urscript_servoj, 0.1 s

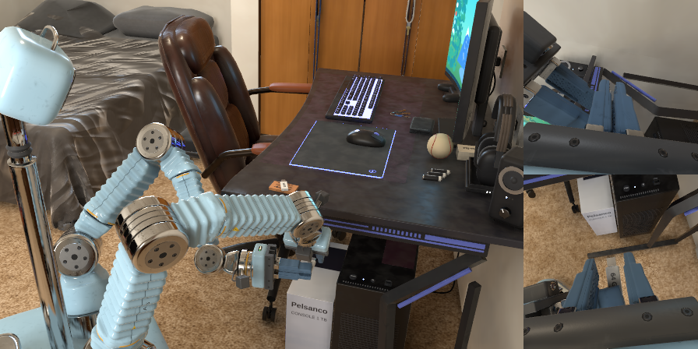R joints -37 7 -33 105 11 46 129, 531 -163 710, 40 40 -82, 71 -70 0, 34. L joints -16 42 33 125 11 -64 49, 504 -185 685, 80 -60 0, 0 0 -100, 7. Torso joints 198. Camera -54 -1049 1473, 40 79 -47, 89 -45 0
servoj([-0.6412, 0.1244, -0.5819, 1.8268, 0.1892, 0.7946, 2.2486]) # right
rq_move(163) # right
servoj([-0.2829, 0.7406, 0.5691, 2.1846, 0.1921, -1.1171, 0.8569]) # left
rq_move(236) # left
set_torso([0.198])

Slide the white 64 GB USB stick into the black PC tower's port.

servoj([-0.6551, 0.0793, -0.5834, 1.8090, 0.1450, 0.8471, 2.2857]) # right
rq_move(255) # left
